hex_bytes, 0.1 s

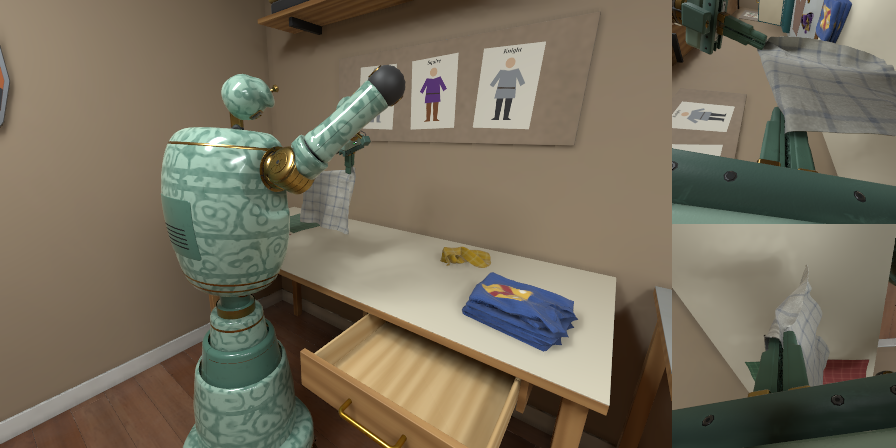R 47 147 1173, 0 95 30, -66 23 -72, 2. L -99 180 1315, 87 11 -48, -5 99 13, 2. Base. Camera 1320, 0 29 96, 100 1 0

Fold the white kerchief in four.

81982B8477CC7DE8AFF7F82E8047D97AA7DF869F5D800800800
